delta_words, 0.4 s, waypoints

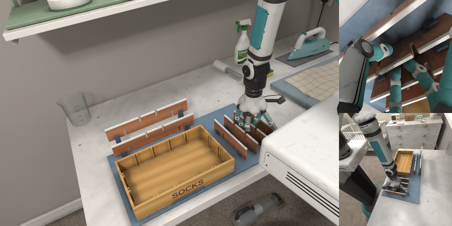R 239 648 713, 0 100 0, -90 1 -44, 24, tips 0 -20 147, 112 -36 130, 12 16 147, -12 16 147, -112 -36 130. Camera 712, -8 61 79, 99 13 0

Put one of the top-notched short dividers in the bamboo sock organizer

R right 0 tipaway 0 close 11t500506500i501500499m496495500r503496500l499500499
